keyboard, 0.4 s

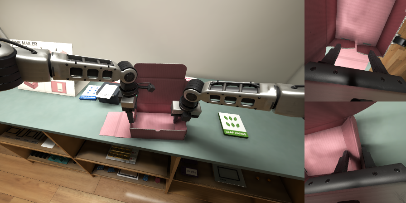R 129 460 354, -5 99 15, 100 6 -5, 35. L -87 419 367, 0 100 1, -6 1 -100, 75. Base. Head 3 43. Camera 1298, 0 69 73, 100 0 0

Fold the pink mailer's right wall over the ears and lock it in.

R> d8 f5 w8 i15 e1 l3 x17
